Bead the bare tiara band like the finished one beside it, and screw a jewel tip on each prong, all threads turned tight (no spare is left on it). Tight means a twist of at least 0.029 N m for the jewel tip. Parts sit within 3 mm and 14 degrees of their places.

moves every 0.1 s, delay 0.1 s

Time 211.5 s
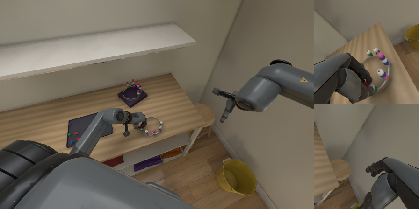C551 R574606330500600500561500579096t517487622i529606623m506607625r482607621e621546246 L472663341500600500421501439007t517466623i524442625m506443624r487459560e414616249

L501506501500501501500
L501506501499508501500r500499498
L500505501499516500500
L500506501499523500500
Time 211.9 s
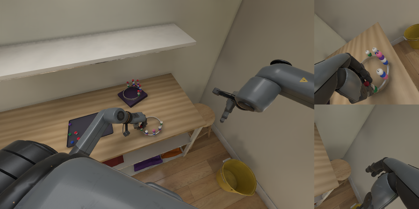C551 R574606330500600501561499579096t517487622i529606623m506607625r482607621e621546246 L472663341500600500418500443006t517466623i524443624m506444624r487458558e413616252

L500506502499527500500
L499505501499529500500
L499505501500529500500
L500505501500530500500
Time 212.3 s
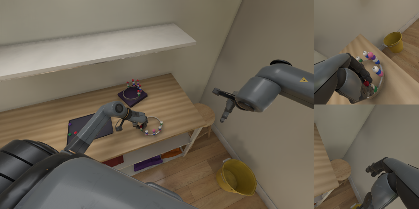C551 R574606330500600500561499579096t517487622i529606623m506607625r482607621e621546246 L472663342500600500402500478006t517466623i524443624m506444624r486457557e409614262

L500505501499530501500e503497530
L500504501499529501500e505497530
L500504501499529500500m500504499e505495529
L500504501499526500500e506495525
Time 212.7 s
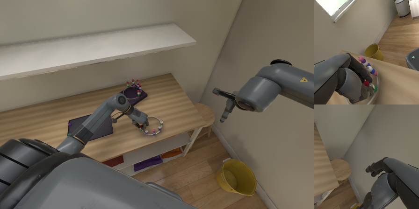C551 R574606330500600500561499579096t517487622i529606623m506607625r482607621e621546246 L472663342500600500402500522006t518466623i524443624m506445624r486457557e410612275

L500504501500520501500
L500504500500511501500
hold
hold
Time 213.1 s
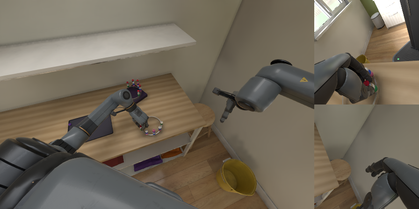C551 R574606330500600500561499579096t517487622i529606623m506607625r482607621e621546246 L472663342500600500413500549006t519466623i524442624m506445624r486457557e411610283

L500505500499507501500
L501505501499514501500t498484494m500503498
L501505501500519500500
L501504501500522500500
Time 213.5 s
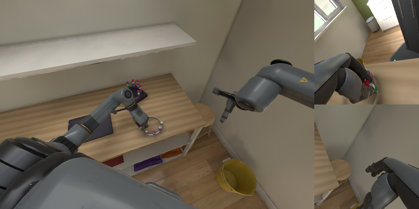C551 R574606330500600500561499579096t517487622i529606623m506607625r482607621e621546246 L472663342500600500419500558006t519466623i525442624m506446624r486457557e412609287

L501504501500520501500
L500504500500516501500i499510497m500501500
L500503499500509501500
hold
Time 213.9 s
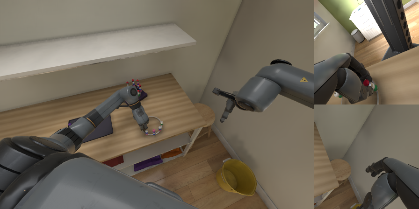C551 R574606330500600500561500579096t517487622i529606623m506607625r482607621e621546246 L473664342501600500438500579005t516465623i525441625m506446623r486457557e415607293

hold
Lt500493498i500506498m500501500
L500502499t500501500i500501500m500501500
L500502500i500499500m500499500
L500500500t500501500i500498500m500498500
L500495500t500501500i500498500m500497500
